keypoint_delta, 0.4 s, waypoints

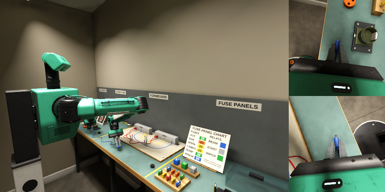R -215 522 1071, 25 84 -47, -88 0 -48, 12. L -596 520 1480, -36 84 40, 75 0 66, 12. Base. Camera 563, 0 13 99, 100 3 0

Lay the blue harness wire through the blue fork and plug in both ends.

R545410472505500509530500514 L540406496512499503526499525 B500500500
